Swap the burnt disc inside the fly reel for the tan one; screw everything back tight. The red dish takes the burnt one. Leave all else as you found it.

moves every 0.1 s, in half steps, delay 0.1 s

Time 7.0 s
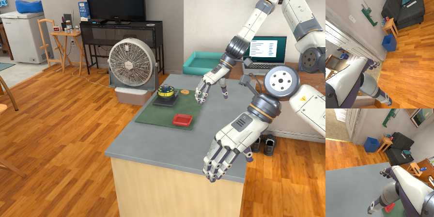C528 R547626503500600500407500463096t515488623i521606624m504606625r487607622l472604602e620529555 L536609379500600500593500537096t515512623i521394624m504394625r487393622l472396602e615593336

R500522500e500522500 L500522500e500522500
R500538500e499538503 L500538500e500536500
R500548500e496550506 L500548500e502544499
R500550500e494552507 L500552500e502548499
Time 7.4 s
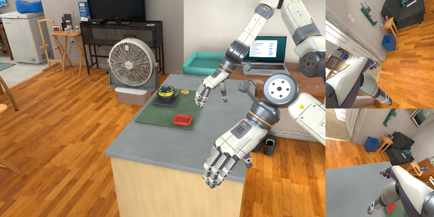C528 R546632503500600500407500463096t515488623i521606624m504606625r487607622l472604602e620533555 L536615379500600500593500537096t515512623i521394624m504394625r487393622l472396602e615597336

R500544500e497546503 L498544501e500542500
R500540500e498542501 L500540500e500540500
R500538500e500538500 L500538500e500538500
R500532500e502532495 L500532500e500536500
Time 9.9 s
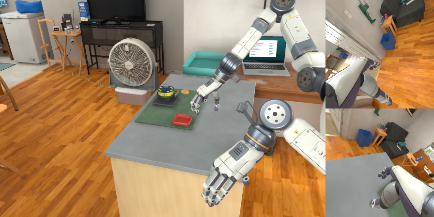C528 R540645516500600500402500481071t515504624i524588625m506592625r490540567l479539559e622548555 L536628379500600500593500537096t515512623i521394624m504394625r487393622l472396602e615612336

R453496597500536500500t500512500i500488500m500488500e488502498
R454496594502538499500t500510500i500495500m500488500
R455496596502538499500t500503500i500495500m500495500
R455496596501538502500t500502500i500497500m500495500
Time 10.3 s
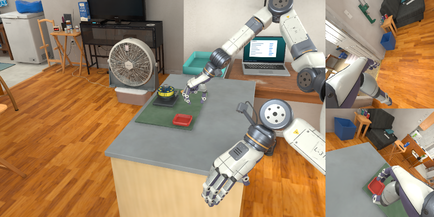C528 R530644537500600499400501508041t515519624i524574625m506576625r490540567l479539559e619548555 L536628379500600500593500537096t515512623i521394624m504394625r487393622l472396602e615612336

R455496596501538502500t500499500i500499500m500499500
R455494596503538501500t500508498i499496499m500495498r500501498l500500499e470516502
R454494594502536499500t500501500i500499500m500499500r500500499l500499500e465518500
R454496594500536500500t501508499i500495499m500496499r500500499l500500499e462526503
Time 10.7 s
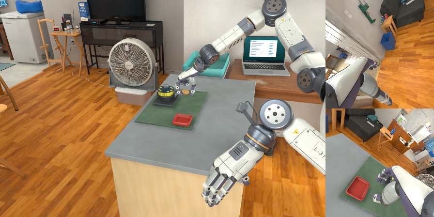C528 R520643558500600500407500536035t515521624i524571625m506572625r490540566l479539559e614552556 L536628379500600500593500537096t515512623i521394624m504394625r487393622l472396602e615612336

R454496594501536502500t500498501i500501501m500501501r500500501l500500501
R456496593503536501500i500501500
R456496593502536499500
R454496594500538500500t500499500e445546498
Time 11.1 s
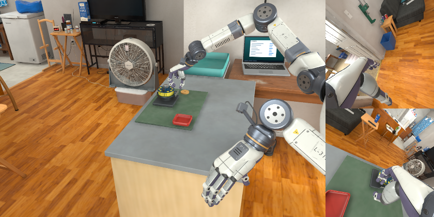C528 R511642578500600500420500560031t515524624i523570625m506570625r490540566l478539559e606560558 L536628379500600500593500537096t515512623i521394624m504394625r487393622l472396602e615612336

R453496592501538502500
R455496587503534501500
R462496578503530501500
R470496566503526501500
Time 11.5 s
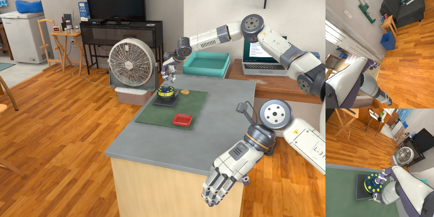C528 R501641598500600499439501579033t515523624i524570625m506571625r490540566l478539560e594571557 L536628379500600500593500537096t515512623i521394624m504394625r487393622l472396602e615612336

R480496544501518502500
R491498519
hold
hold
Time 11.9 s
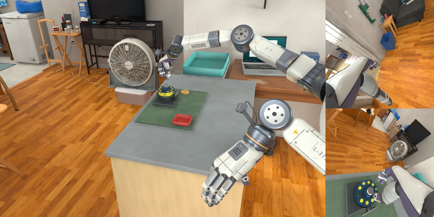C528 R497641608500600499450500586033t515523624i524570625m506571625r490540566l478539560e585579554 L536628379500600500593500537096t515512623i521394624m504394625r487393622l472396602e615612336

hold
hold
hold
hold
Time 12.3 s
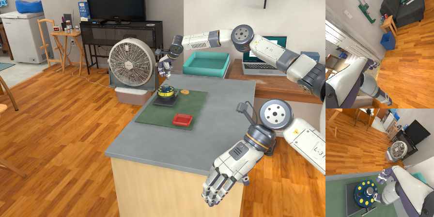C528 R497641608500600500450500586033t515523624i524570625m506571625r490540566l478539560e585579554 L536628379500600500593500537096t515512623i521394624m504394625r487393622l472396602e615612336

R499518492t500501500m500499500
R498538486t500500501
R498548490501500497500t500500501
R498546496t500499500
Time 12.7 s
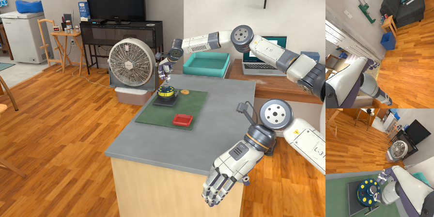C528 R496646606500600500449500586032t515523625i524570625m506570625r490540566l478539560e585579554 L536628379500600500593500537096t515512623i521394624m504394625r487393622l472396602e615612336

R500538500t500500499
R500528500t500507499i500495500m500494500
R500514500t500512500i500489500m500488500
R500504500i500489500
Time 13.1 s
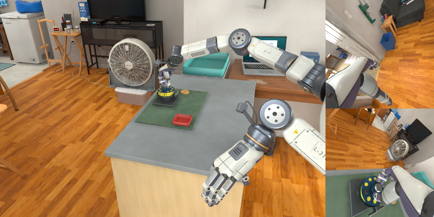C528 R496653606501600500450500586027t515526624i524568625m506567625r490540566l478539560e583583553 L536628379500600500593500537096t515512623i521394624m504394625r487393622l472396602e615612336

R500502500t500504499i500500499m500498499r500500499
Rt501514494i499498498m500494495r500500497l501500498
Rt503525490i498493496m500489493
Rt503525490i498491497m500487494r500500497l501501497
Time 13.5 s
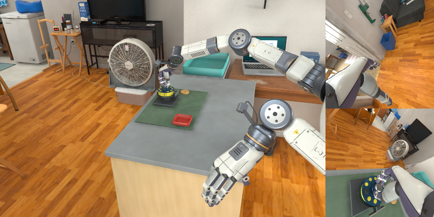C528 R496654606501600500450500586021t515529624i524564624m506566625r490540565l479539559e583583553 L536628379500600500593500537096t515512623i521394624m504394625r487393622l472396602e615612336

R500500500500498500500t502522492r500500497l501500497
R498500501500484500500t501519494i499493498m499488496
R498500501500468500500t501517495i500494499m499489497r500500497l500500498e524502520
R500500500498452501500t500519494i500493498m499489496r500500497l500500498
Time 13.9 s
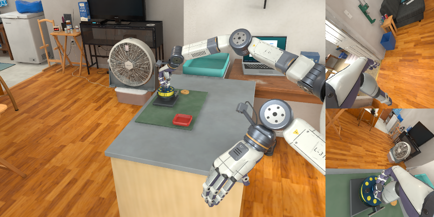C528 R496654606501600500443500582020t517530624i523564624m506565625r490540561l479540556e584583554 L536628379500600500593500537096t515512623i521394624m504394625r487393622l472396602e615612336

R500500500498440501500t499522493i499491498m500488496l500500498
R498500501500432500500t498524491i498490497m500487494r500501497l500501498
R497502499500430500500t497525491l500501498
R497500499501440502500t495526490l500501498
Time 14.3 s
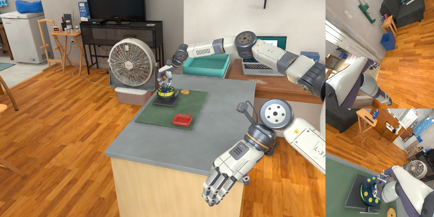C528 R497654606501600500413501550018t520530624i523563625m505563625r490540558l478540553e591588562 L536628379500600500593500537096t515512623i521394624m504394625r487393622l472396602e615612336

R497500499501456502500r500501499l500501498
R497500499500474500500
R496500502500490500500
Rt496526490r500501499
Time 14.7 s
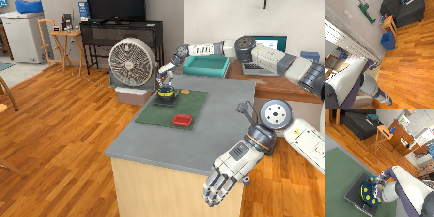C528 R497654605501600500403500524018t517530624i523562624m505564625r490542557l478541551e591594563 L536628379500600500593500537096t515512623i521394624m504394625r487393622l472396602e615612336

R496500502
Rt497521492i499494498m501490496
R497500503500498500500t499508498i500498500m500496499
R500500504500496500500t501499500i500501500m500501500r500499501
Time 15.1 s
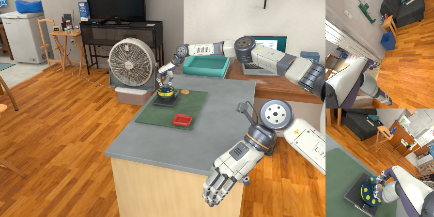C528 R497654605500600500403500524019t516529624i523562624m505564625r490542556l478542551e591594563 L536628379500600500593500537096t515512623i521394624m504394625r487393622l472396602e615612336

R500500504500510500500t501498500i500503500m499503500
R499502503500526500500t500497500i500505500m500504500
R501502502500532500500 L501500502
R500500500500530500500i500501500
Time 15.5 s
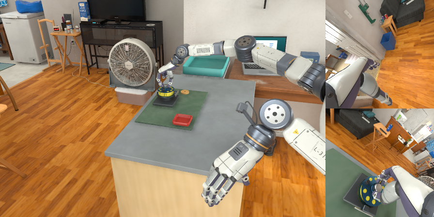C528 R496654606500600500406500534026t517525624i523565625m505567625r490541557l478542551e592593563 L536628379500600500593500537096t515512623i521394624m504394625r487393622l472396602e615612336

R499500498500532500500t500499500i499500500r500500501l500499501
R497500499502534499500t499499500i500501500m501501500r500500503
R482498495502524499500t498500500i500502501r500499503l500499504
R467500490t498500500i501503501r500499507
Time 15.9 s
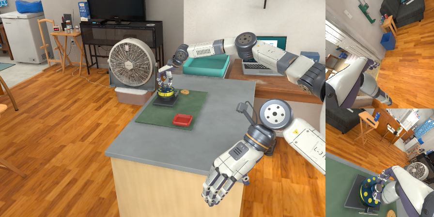C528 R496653606500600501416500554029t517524624i523567625m505569625r490541559l478541552e592590563 L536628379500600500593500537096t515512623i521394624m504394625r487393622l472396602e615612336

R489504514l501498504
R524502544l501498503
R543500543t497504499l501499503
R547502523t493508499
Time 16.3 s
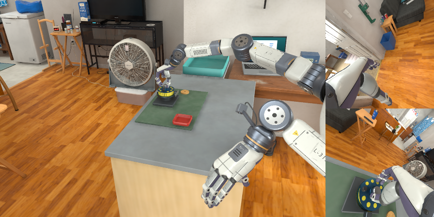C528 R496653609501600501417500556037t520517625i524569626m506569625r490540565l479539557e588591560 L536628379500600500593500537096t515512623i521394624m504394625r487393622l472396602e615612336

R534504494t496506499
R510502472t500501500r500500501l500500501e531506521
R483500457l500500501
R470500452t501499500l500500501
